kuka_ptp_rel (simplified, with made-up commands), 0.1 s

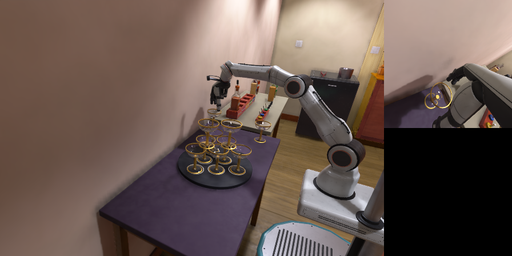R joints 19 42 52 -42 67 25, 798 -307 173, -2 1 -100, 60 -80 -2, 124, tips 21 -6 176, 34 139 178, 9 139 178, -14 57 94, -30 56 85. Torso joints 346. Base. Camera 245 1079 674, 42 -81 -42, -87 -48 5

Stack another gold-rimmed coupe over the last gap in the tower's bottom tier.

PTP_REL {A1 0.33, A2 1.38, A3 -1.67, A4 0.20, A5 0.16, A6 -0.55}
GRIP(123.8)
